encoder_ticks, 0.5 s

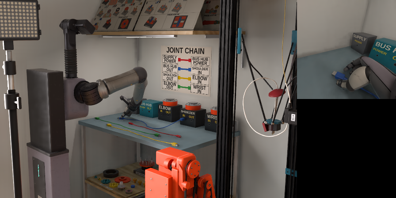R joints 112 18 41 95 40 -11 -59, 491 108 880, -34 57 -75, 86 51 0, 16, tips 13 19 105, 13 59 105, 5 37 62, -8 34 55. Torso joints 733. Base. Camera -1001 -1725 1401, 67 72 -17, 73 -68 0
3324,2257,2510,3131,2500,1920,1373,16,13,19,105,13,59,105,5,37,62,-8,34,55,733,0,0,2048

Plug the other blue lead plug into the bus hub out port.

3302,2254,2521,3124,2495,1928,1363,15,13,22,105,13,57,105,5,37,62,-8,34,55,733,0,0,2048
